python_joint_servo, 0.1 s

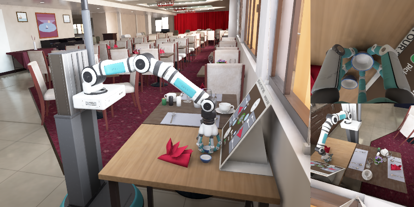R joints 8 71 55 0 55 22, 755 -93 18, 0 0 -100, 87 -50 0, 50, tips 0 -33 146, 32 -11 146, 20 27 146, -19 26 146, -31 -10 146. Torso joints 674. Base. Camera 845 -1311 659, -28 91 -30, 96 28 -4
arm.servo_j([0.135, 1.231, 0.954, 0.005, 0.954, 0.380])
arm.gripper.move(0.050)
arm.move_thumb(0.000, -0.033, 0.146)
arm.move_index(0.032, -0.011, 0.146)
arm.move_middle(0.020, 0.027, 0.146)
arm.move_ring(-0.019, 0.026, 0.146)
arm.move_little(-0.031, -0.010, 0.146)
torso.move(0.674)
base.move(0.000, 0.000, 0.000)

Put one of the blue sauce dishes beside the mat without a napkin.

arm.servo_j([0.134, 1.220, 0.963, 0.005, 0.956, 0.381])
arm.gripper.move(0.035)
arm.move_thumb(0.000, -0.023, 0.143)
arm.move_index(0.020, -0.007, 0.142)
arm.move_middle(0.012, 0.016, 0.142)
arm.move_ring(-0.011, 0.016, 0.141)
arm.move_little(-0.021, -0.006, 0.142)
